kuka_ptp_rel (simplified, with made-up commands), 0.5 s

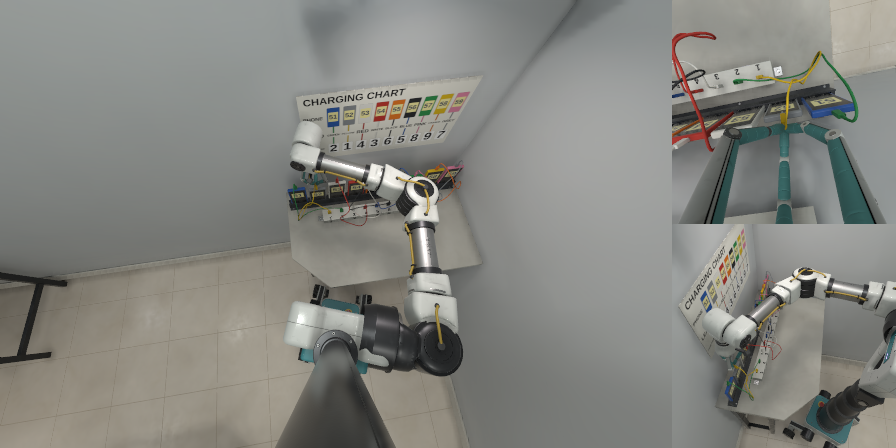R joints 85 -3 -84 85 80 -95 18, 544 197 177, 7 1 -100, 37 93 3, 0, tips 0 -4 200, 5 5 201, -5 4 200. Torso joints 428. Base. Camera 39 9 1077, 35 7 -93, 20 -98 0

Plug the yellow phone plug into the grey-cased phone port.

PTP_REL {A1 -0.04, A2 0.67, A3 0.05, A4 0.54, A5 0.01, A6 -0.03, A7 -0.14}
